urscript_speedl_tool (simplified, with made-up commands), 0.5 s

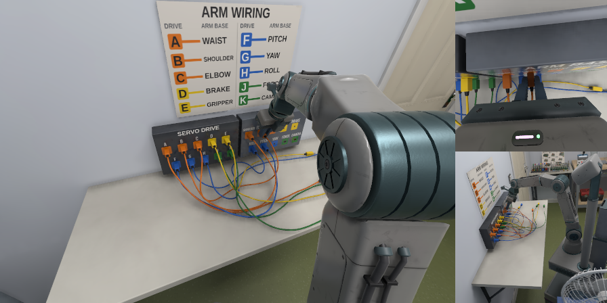R 136 332 584, -17 87 46, 94 1 34, 13. Base. Head 6 36. Camera 464, 0 58 81, 100 0 0

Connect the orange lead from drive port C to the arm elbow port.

speedl(in_tool([-0.019, 0.001, -0.010, 0.01, 0.00, 0.01]), a=5)
rq_move(182)
set_base([0.001, 0.000, 0.001])
set_head([0.00, 0.00])
